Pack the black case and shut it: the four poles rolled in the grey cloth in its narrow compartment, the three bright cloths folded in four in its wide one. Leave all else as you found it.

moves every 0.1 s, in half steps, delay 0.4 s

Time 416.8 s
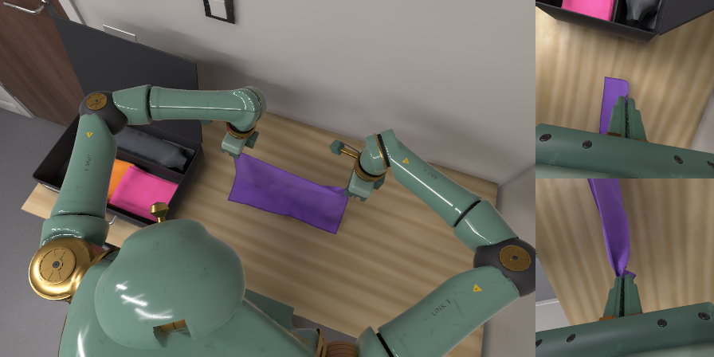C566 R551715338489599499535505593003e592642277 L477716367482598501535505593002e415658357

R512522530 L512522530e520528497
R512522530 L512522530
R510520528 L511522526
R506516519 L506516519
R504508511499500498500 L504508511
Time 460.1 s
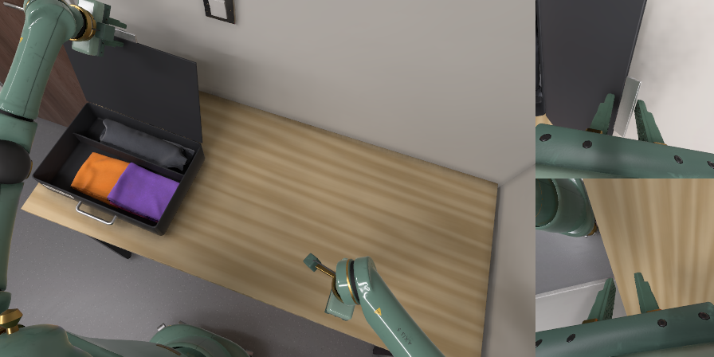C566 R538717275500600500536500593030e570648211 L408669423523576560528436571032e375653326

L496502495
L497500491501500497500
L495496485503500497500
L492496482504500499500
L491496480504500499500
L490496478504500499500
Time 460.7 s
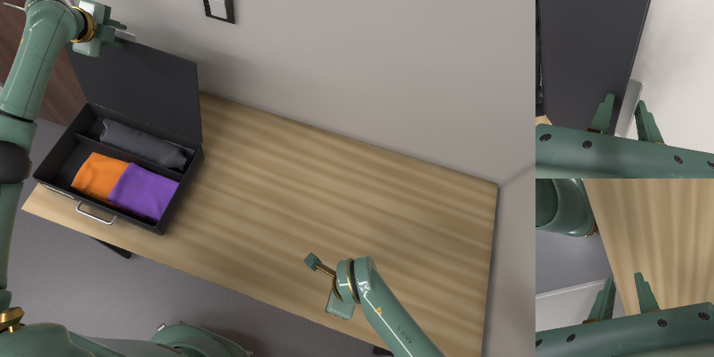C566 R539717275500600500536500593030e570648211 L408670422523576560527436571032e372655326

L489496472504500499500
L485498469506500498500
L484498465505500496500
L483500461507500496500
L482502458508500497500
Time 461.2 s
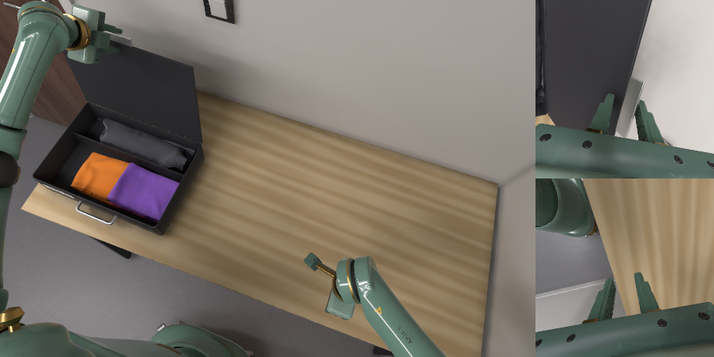C566 R539717275500600500536500593030e570648211 L406669418524574563526433569033e365660325

L480504452508500497500
L480506448509500495500e434512467
L479508444509500495500
L477512442509500495500
L476516441511500494500
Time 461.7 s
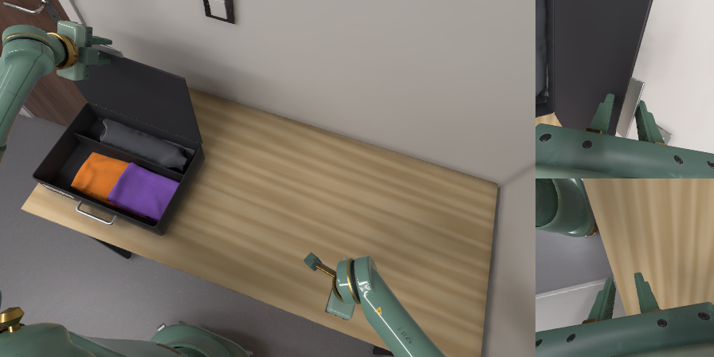C566 R539717275500600500536500593030e570648211 L402668407526568569524426563033e347667319

L475520439513502496500
L475524437513502496500
L475528437511500494500
L475532439511500494500
L476538441513500494500
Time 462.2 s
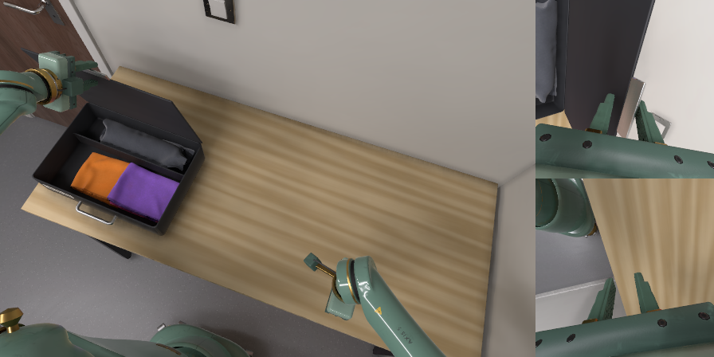C566 R539717275500600500536500593030e570647211 L396671392528559575521420556033e331670309

L476540441513500494500
L479542444513502496500
L482544445513502496500
L483546449513500494500
L482544453511500494500
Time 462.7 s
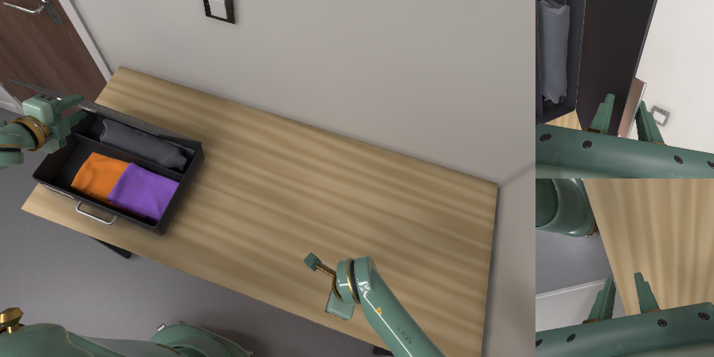C566 R539717275500600500536500593030e570647211 L389680374531546583516411543032e311662286

L483542455511500496500
L484542459511500496500
L486540465511500496500
L487538468511500496500
L491536473509500495500
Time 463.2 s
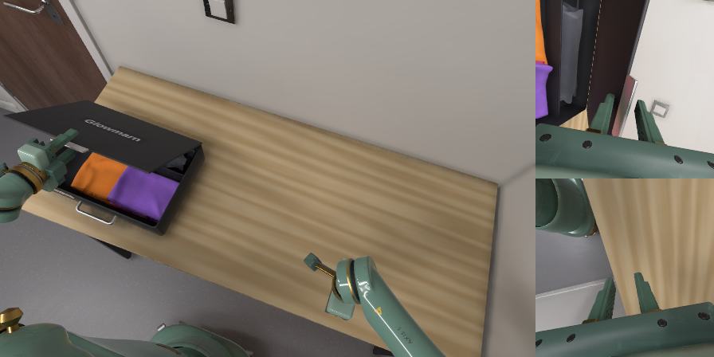C566 R539717275500600500536500593030e570647211 L384691361533535587512406533032e307653276

L492534475507500496500
L493532479508502497500
L494528483508500497500
L493524485506500498500
L494522487504500499500
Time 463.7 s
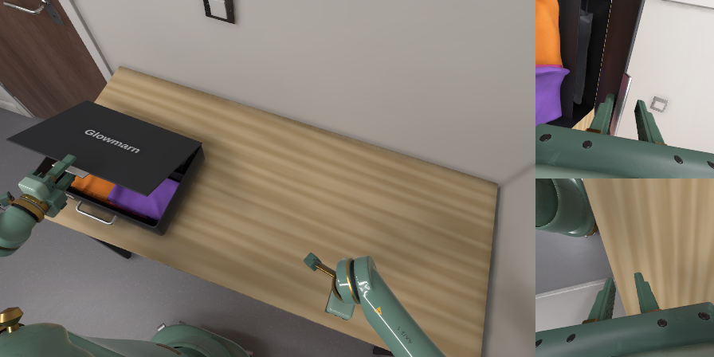C566 R538717275500600500536500593030e570647211 L380703351534525591508403524032e306653273

L497518491504500499500
L497514492504500499500
L497512492
L498510494502500499500
L499508496
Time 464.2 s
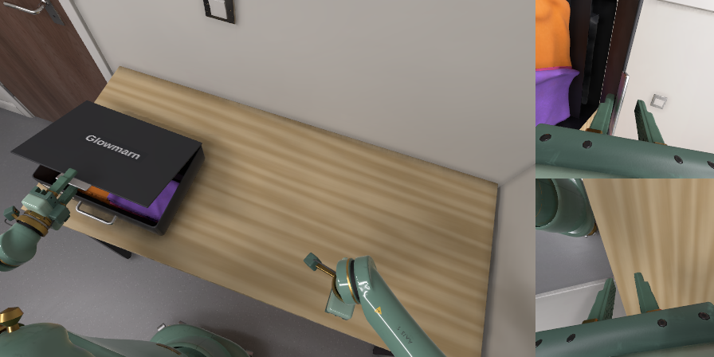C566 R539717275500600500536500593030e570647211 L379710346535519592507402518032e306656275

L499508496502500499500
hold
L499500498
hold
hold
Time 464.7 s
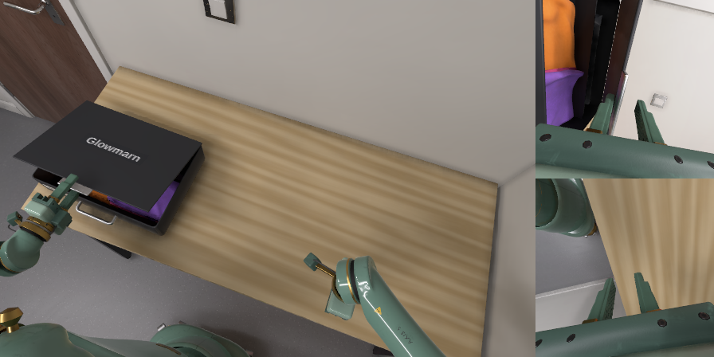C566 R538717275500600500536500593030e570647211 L378714344536516592506401515032e307659276

L499500498
L496502495502500499500
L496504493503500497500
L496506493
L496508495502498499500
L499508496
L499510496502500499500
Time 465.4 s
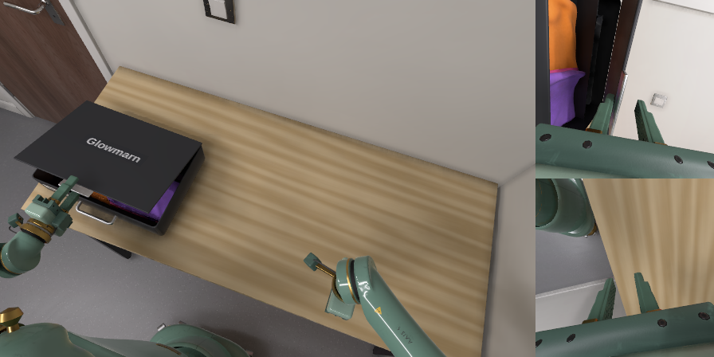C566 R539717275500600500536500593030e570647211 L378715344536516592506401514033e307659276

L499510496504500499500
L498508494
L498508494502500499500
L499508496
L499508496502500499500
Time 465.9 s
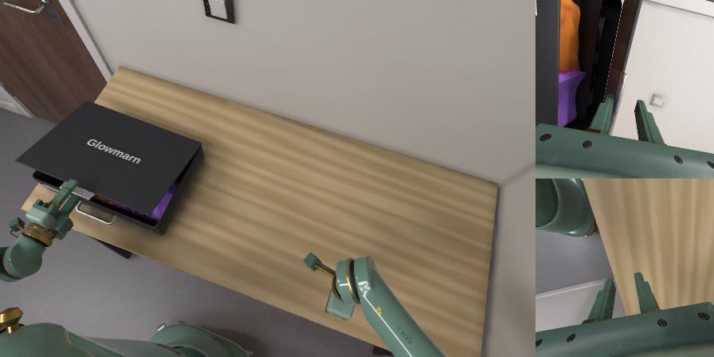C566 R539717275500600500536500593030e570647211 L377718342535513593504401512032e307662277

L499508496504500499500
L499510496
L499510496
L498508494502500499500
L498508494
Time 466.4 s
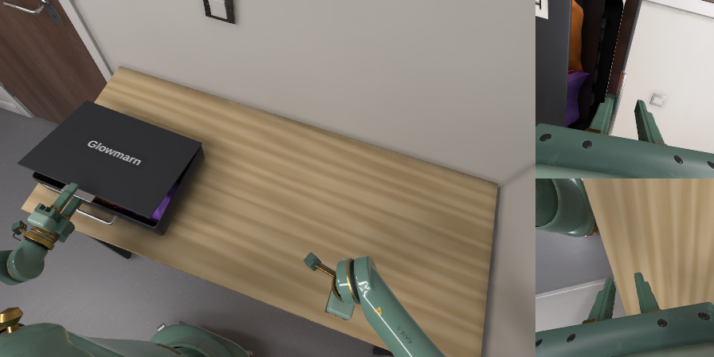C566 R539717275500600500536500593030e570647211 L377720341535511593504401510032e308664278

L499510496501500497500
L499510496
L499508496502500499500
L499508498504500499500
L499510498
